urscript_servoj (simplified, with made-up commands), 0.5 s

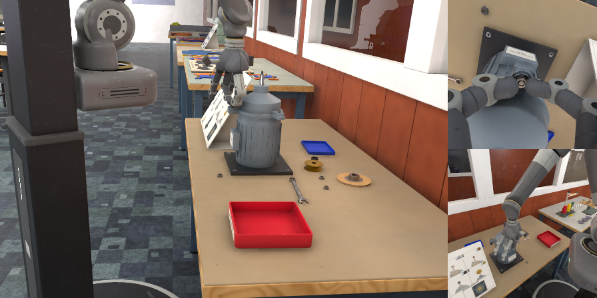R joints 5 22 13 126 -19 38 -72, 482 50 206, 0 0 -100, 24 97 0, 7, tips 0 -17 158, 30 109 168, 0 13 161, -30 114 166. Torso joints 762. Base. Camera -317 -1035 488, 55 77 -31, 82 -57 4
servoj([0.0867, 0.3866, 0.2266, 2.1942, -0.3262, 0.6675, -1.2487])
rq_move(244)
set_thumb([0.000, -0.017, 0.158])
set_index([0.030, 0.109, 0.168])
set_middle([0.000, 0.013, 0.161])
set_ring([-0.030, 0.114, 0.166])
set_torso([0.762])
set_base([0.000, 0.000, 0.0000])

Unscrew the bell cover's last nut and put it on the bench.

servoj([0.0219, 0.3839, 0.1536, 2.1936, -0.2747, 0.6624, -0.9687])
rq_move(240)
set_index([0.030, 0.118, 0.162])
set_middle([0.000, 0.013, 0.160])
set_ring([-0.030, 0.119, 0.161])
